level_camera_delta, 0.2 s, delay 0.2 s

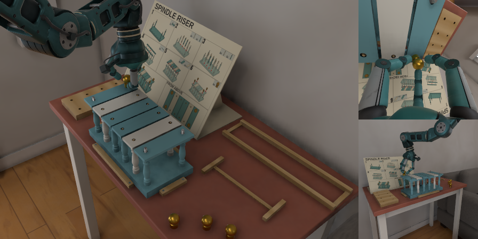R -141 595 946, -15 92 35, -36 -38 85, 33, tips 0 -25 152, 22 13 152, -21 12 152. Base. Camera 763, 1 62 78, 100 -1 0

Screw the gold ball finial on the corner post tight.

R500500501500394499501t500500500i500500500m500499500
